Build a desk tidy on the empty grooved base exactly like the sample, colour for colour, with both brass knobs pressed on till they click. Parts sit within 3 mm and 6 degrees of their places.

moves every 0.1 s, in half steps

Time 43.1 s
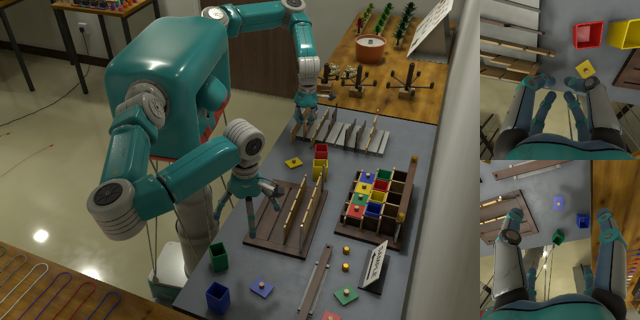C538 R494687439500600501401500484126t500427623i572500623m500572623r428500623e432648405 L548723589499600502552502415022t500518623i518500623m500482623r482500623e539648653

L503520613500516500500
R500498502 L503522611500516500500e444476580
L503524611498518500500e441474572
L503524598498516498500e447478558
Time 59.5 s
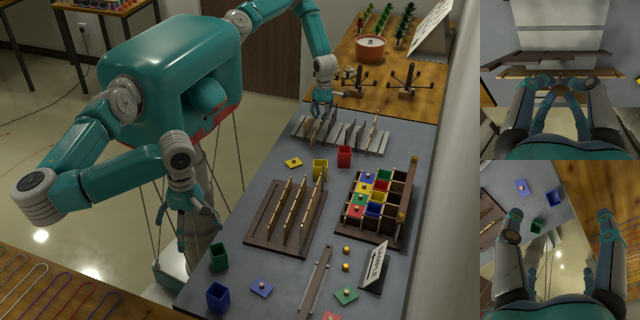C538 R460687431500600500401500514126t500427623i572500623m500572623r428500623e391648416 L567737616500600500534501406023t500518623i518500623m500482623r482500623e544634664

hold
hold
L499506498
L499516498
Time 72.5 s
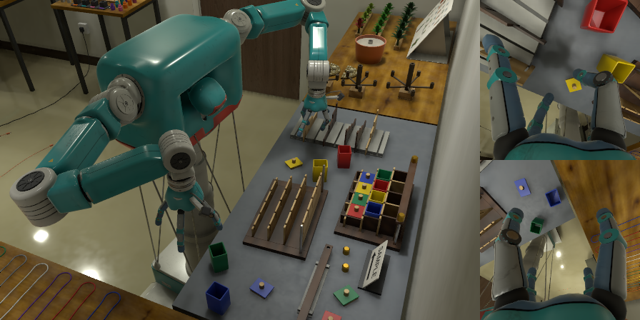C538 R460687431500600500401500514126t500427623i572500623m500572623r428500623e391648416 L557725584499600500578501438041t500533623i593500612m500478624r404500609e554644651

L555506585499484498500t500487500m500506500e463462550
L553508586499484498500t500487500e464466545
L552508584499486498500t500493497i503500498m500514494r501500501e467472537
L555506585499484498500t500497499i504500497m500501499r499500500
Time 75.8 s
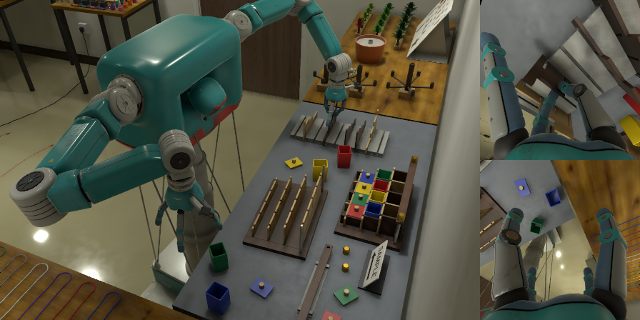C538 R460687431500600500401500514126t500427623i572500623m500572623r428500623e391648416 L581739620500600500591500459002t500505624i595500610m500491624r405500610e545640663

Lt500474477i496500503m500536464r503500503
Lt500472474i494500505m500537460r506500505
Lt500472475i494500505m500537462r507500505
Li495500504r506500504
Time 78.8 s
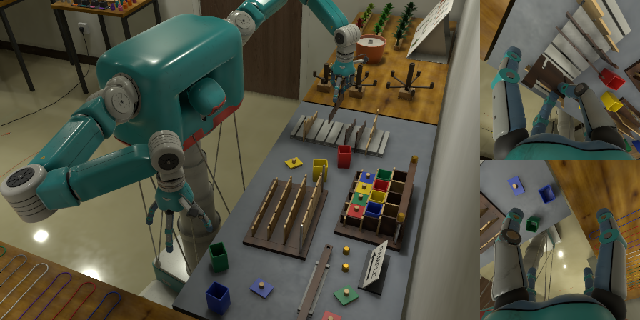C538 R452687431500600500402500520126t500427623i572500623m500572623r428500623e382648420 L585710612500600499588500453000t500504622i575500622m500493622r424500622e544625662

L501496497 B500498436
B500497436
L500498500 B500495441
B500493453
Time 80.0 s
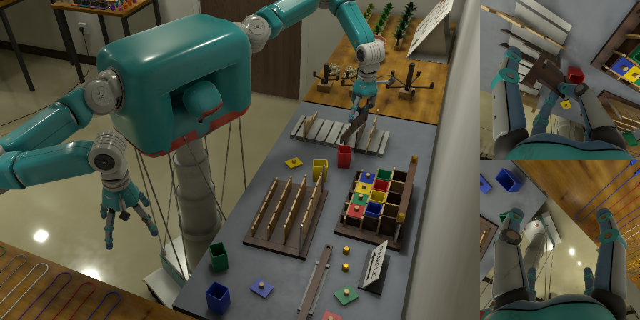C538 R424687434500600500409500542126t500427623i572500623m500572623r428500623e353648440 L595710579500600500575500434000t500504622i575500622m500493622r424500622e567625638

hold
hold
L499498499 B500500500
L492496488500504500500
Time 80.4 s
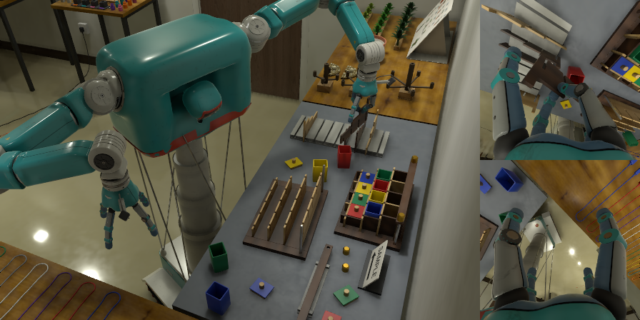C538 R424687434500600500409500543126t500427623i572500623m500572623r428500623e353648440 L595710579500600500575500434000t500504622i575500622m500493622r424500622e567625638

L480492478500510500500
L467490452500516500500
L454490428500522500500
L442488415500528500500
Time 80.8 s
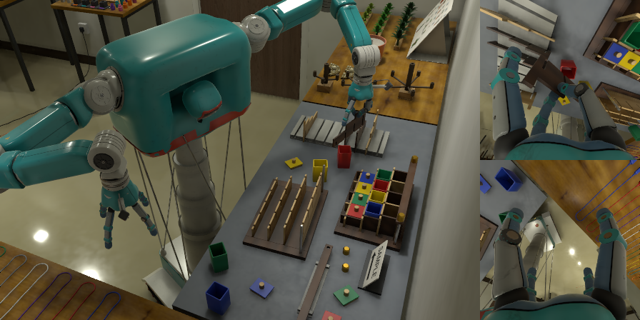C538 R424687434500600500410500543126t500427623i572500623m500572623r428500623e353648440 L590709571500600500569500427000t500504622i575500622m500493622r424500622e570628634

L435484407500530500500
L434484403499532501500
L436486402499532501500
R500498500 L434488403500532500500e530530411
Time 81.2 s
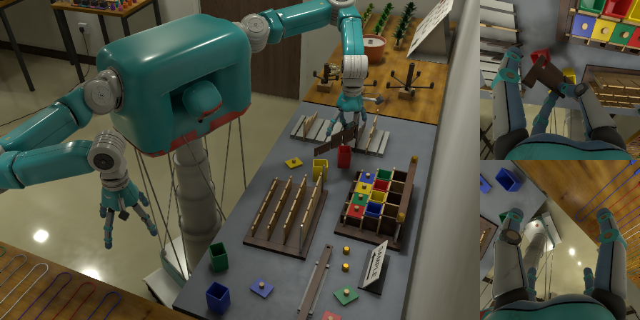C538 R424687434500600500410500543126t500427623i572500623m500572623r428500623e353648440 L575706548499600500548500412000t500504622i575500622m500493622r424500622e578636619

L433488402500532500500
L433490404500532500500t500474477m500537461
L433494402499532501500
L434500403497532500500
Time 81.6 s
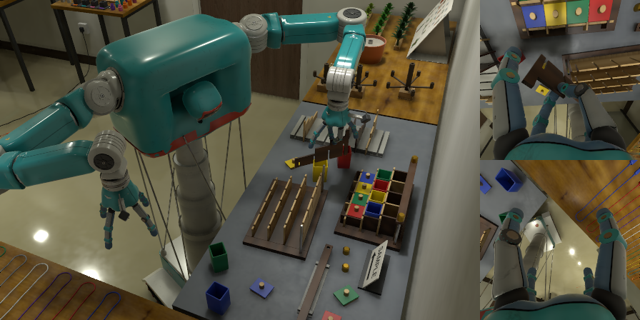C538 R424687434500600500410500543126t500427623i572500623m500572623r428500623e353648440 L560704526499600500524500403000t500504622i575500622m500493622r424500622e582642595

L436502405499532499500
L433504404500532500500
L431506403500532500500
L434508403499532501500
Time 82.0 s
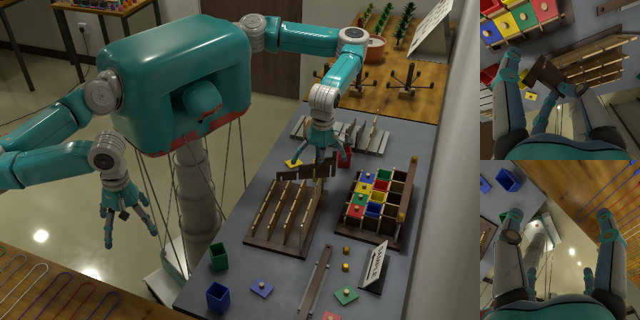C538 R424687434500600500410500543126t500427623i572500623m500572623r428500623e353648440 L548706508500600500503500400000t500504622i575500622m500493622r424500622e578648570

L436508405499532501500
L434508406499532499500
L434506406499532499500
L441506416497528500500
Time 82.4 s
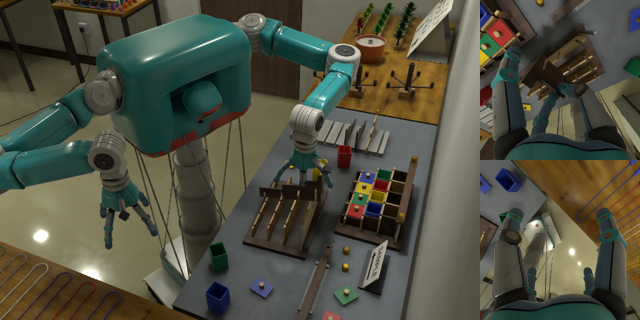C538 R424687434500600500410500543126t500427623i572500623m500572623r428500623e353648440 L534708486500600500479500402000t500504622i575500622m500493622r424500622e565650548

L451508431499522501500
L468508456500516500500
L481506476499510499500
L492502491
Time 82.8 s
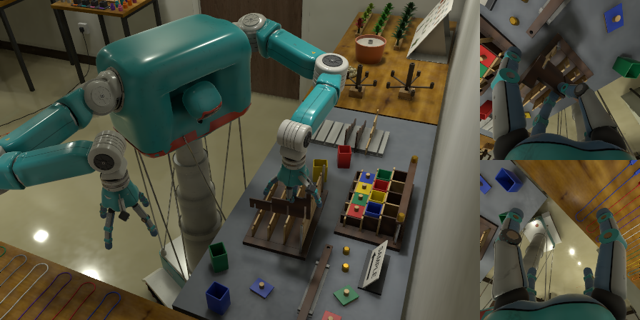C538 R424687434500600500410500543126t500427623i572500623m500572623r428500623e353648440 L524710473500600500464500407000t500504622i575500622m500493622r424500622e556651538

hold
L500496500
hold
hold
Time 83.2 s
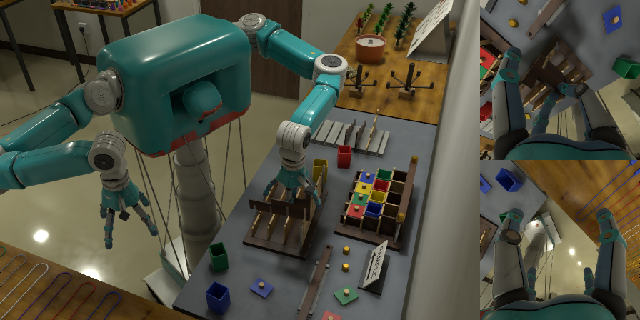C538 R424687434500600500409500543126t500427623i572500623m500572623r428500623e353648440 L524710472500600500463500407000t500504622i575500622m500493622r424500622e556651537

L499500501501500501500
L496504501
L496512501501500504500
L496522501501500504500
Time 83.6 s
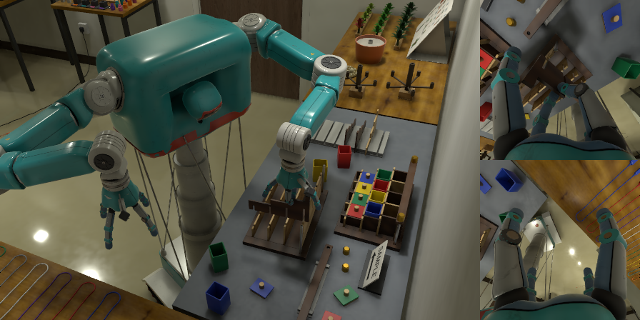C538 R424687434500600500409500543126t500427623i572500623m500572623r428500623e353648440 L524712472499600501464500407000t500504622i575500622m500493622r424500622e555653537

L497530500
L497534500
L499536501
L500534503
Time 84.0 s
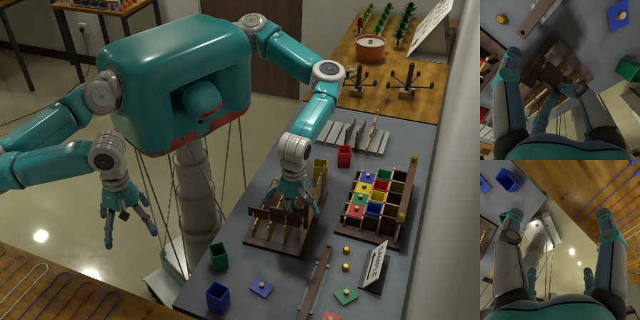C538 R424687434500600500409500543126t500427623i572500623m500572623r428500623e353648440 L524720472498600501464500407000t500504622i575500622m500493622r424500622e554657537

L500524503500500500500
L499514501
L497506500
L499500501
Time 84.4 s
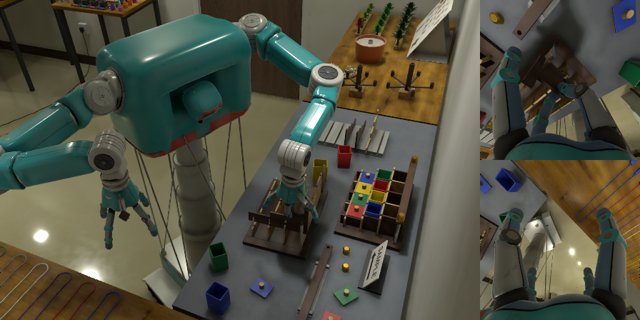C538 R424687434500600500409500543126t500427623i572500623m500572623r428500623e353648440 L524724472497600501464500407000t500504622i575500622m500493622r424500622e553659537

hold
hold
hold
L499500501
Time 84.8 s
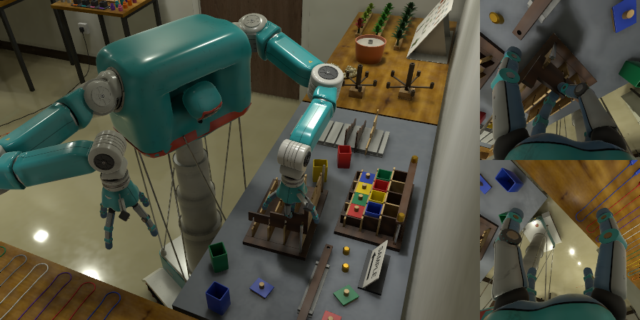C538 R424687434500600500409500543126t500427623i572500623m500572623r428500623e353648440 L524724472497600501464500407000t500504622i575500622m500493622r424500622e553659537

L499506501
L500508503
L501508501
L501508501
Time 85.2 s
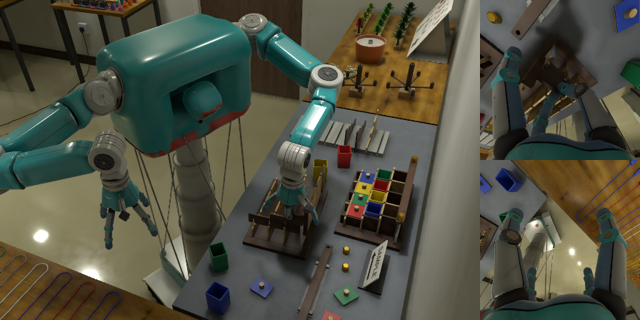C538 R424687434500600500409500543126t500427623i572500623m500572623r428500623e353648440 L524726472497600501464500407000t500504622i575500622m500493622r424500622e553660537

L499508501
L499508501
L499508501
L499508501
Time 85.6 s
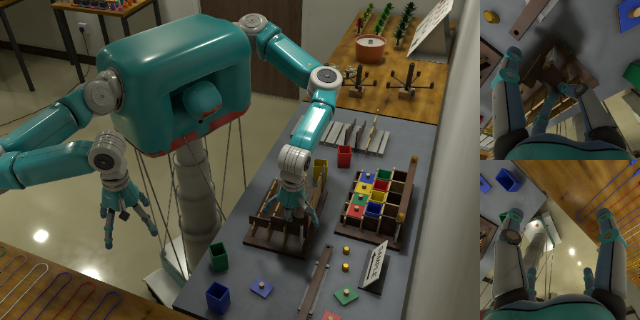C538 R424687434500600500409500542126t500427623i572500623m500572623r428500623e353648440 L524729472497600501464500407000t500504622i575500622m500493622r424500622e552661537

L499508501
L499508501
L500508500
L500508500t500474478m500537460
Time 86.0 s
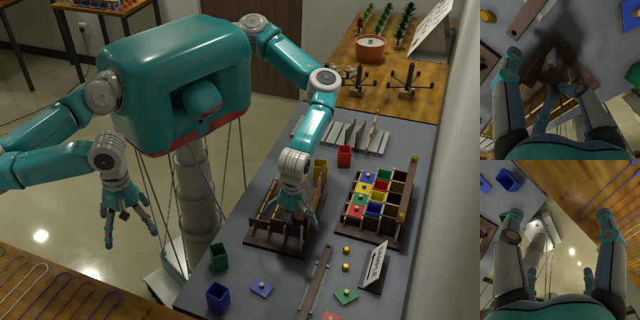C538 R424687434500600500409500542126t500427623i572500623m500572623r428500623e353648440 L524731472497600501464500407000t500504622i575500622m500493622r424500622e552663537

L499508501
L499508501
L500508500
L500508500
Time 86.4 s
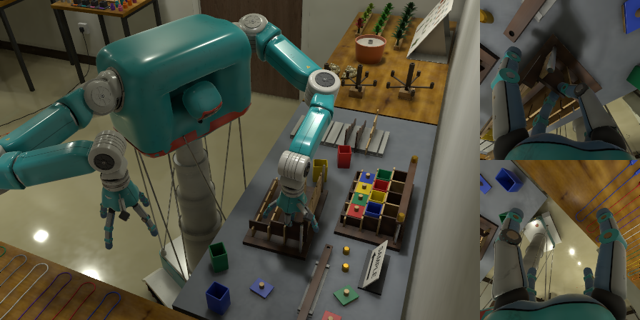C538 R424687434500600500409500542126t500427623i572500623m500572623r428500623e353648440 L524733472497600501464500407000t500504622i575500622m500493622r424500622e551664537

L499508501
L499506501
L499506501
L500508500
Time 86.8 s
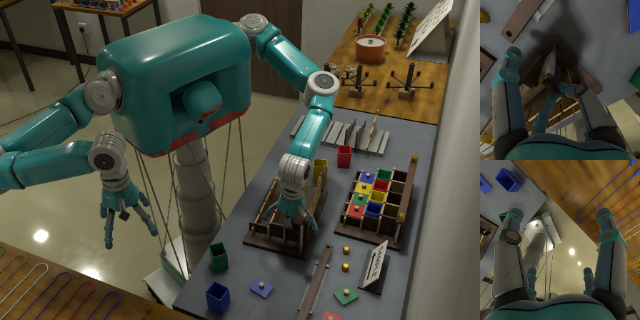C538 R424687434500600500409500542126t500427623i572500623m500572623r428500623e353648440 L524736472497600501464500407000t500504622i575500622m500493622r424500622e551665537

L500508500
L499508501
L499508501t500479484m500532472
Lt500492496m500513493
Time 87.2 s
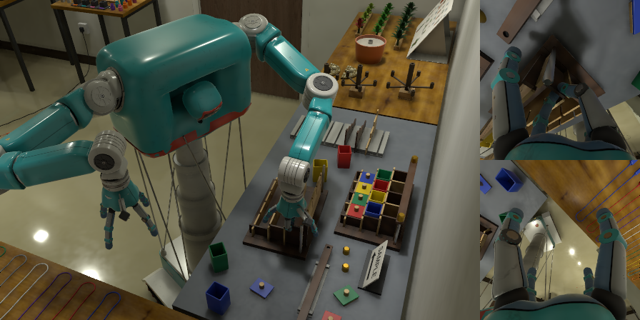C538 R424687434500600500409500542126t500427623i572500623m500572623r428500623e353648440 L524738472497600501464500407000t500504622i575500622m500493622r424500622e550666537

Lt500501500m500499500
Lt500502500m500498500
R499498501 Lt500503499m500497499
L500500503t500503499m500497499
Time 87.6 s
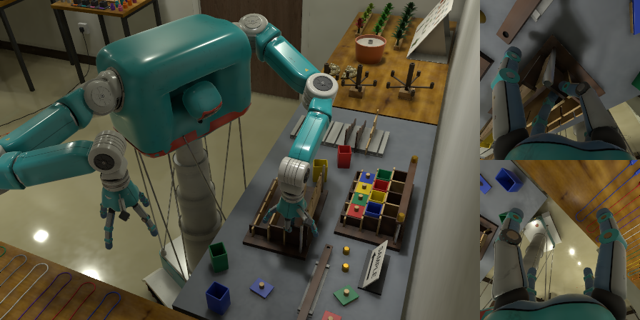C538 R424687434500600500409500542126t500427623i572500623m500572623r428500623e353648440 L524738472497600501464500407004t500507622i575500622m500490622r424500622e550666537

hold
Lt500503500i504500498m500499500r496500498
Lt500503501i512500494m500499501r489500494
Lt500503501i516500490r488500493
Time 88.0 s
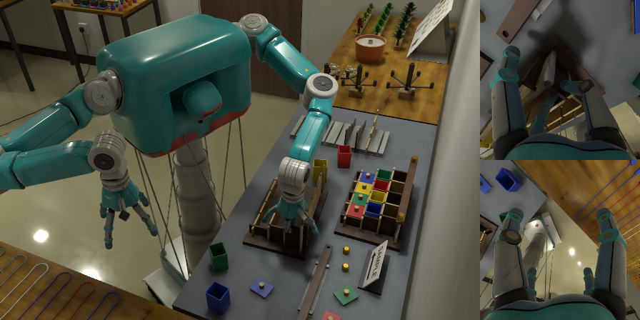C538 R424687434500600500409500542126t500427623i572500623m500572623r428500623e353648440 L524738472497600501464500407009t500510622i579500620m500488622r421500620e550667537

Li515500490r489500493
Lt500502501r490500493
Li507500495
L500496500t500503500m500498500r494500496
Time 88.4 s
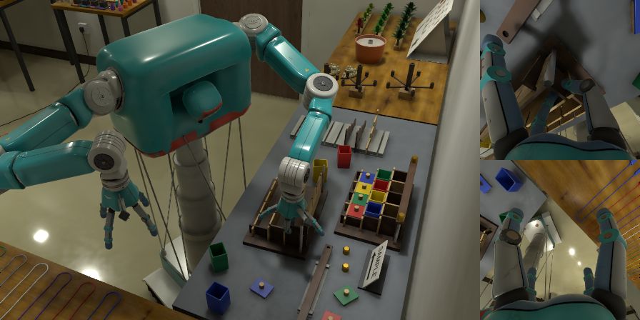C538 R424687434500600500409500542126t500427623i572500623m500572623r428500623e353648440 L524738472497600501464500407012t500513623i593500611m500487623r408500612e550666537

L500492500t500502500i503500498r496500497
L499484501t500503500m500497500
L499472501r499500499
L500462503i501500499
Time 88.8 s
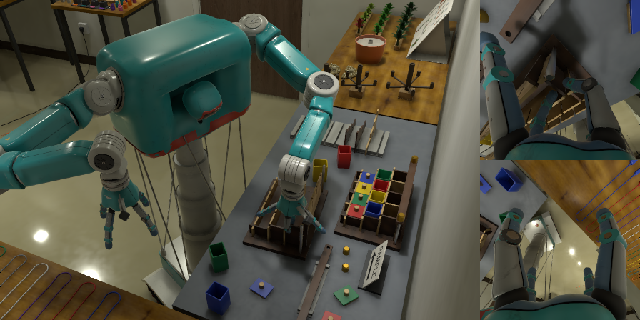C538 R424687434500600500409500542126t500427623i572500623m500572623r428500623e353648440 L524735472497600501464500407018t500516623i595500609m500485623r404500609e551665537

L504456513500504500500
L508458530500510500500r498500498
L517468558500520500500
L524478581500528500500
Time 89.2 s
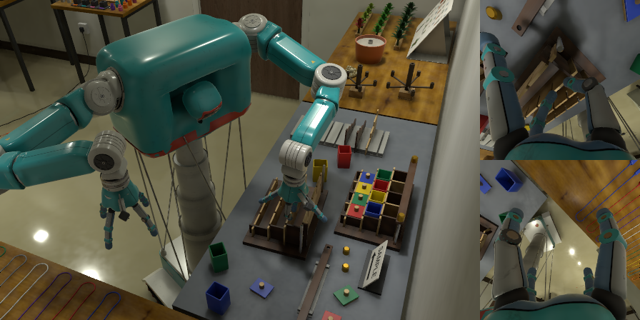C538 R424687434500600500409500542126t500427623i572500623m500572623r428500623e353648440 L526727478498600501456500410019t500516623i595500609m500484623r405500610e558660542

L530486599500534500500
L535488611500538500500
L535490614500538500500
L535492617500538500500
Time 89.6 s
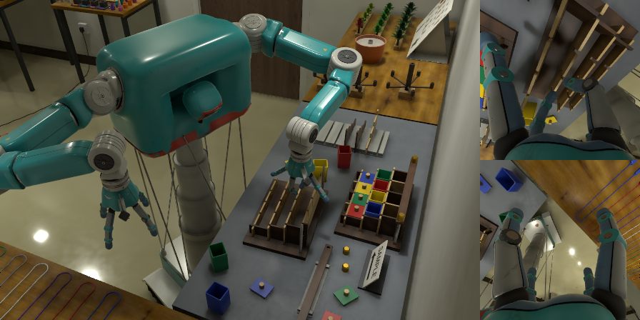C538 R424687434500600500409500542126t500427623i572500623m500572623r428500623e353648440 L533725501499600501434500425019t500516623i595500609m500484623r405500610e572657560

L535492617500540500500
L534492612500540500500
L535490614501538501500
L535490614501538501500
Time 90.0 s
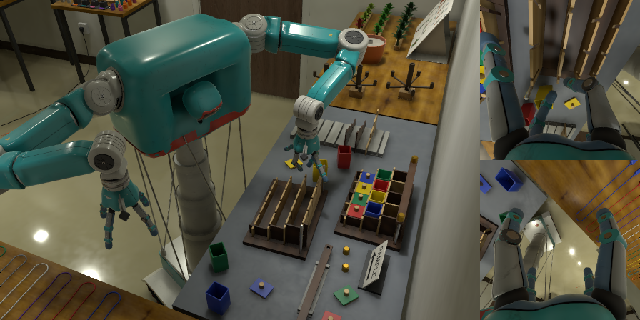C538 R424687434500600500409500542126t500427623i572500623m500572623r428500623e353648440 L541724526499600501415500448019t500516623i595500609m500484623r405500610e580651584

L535492614500540500500e509456612
L535496614500540500500
L535496614500538500500
L533500615500538500500
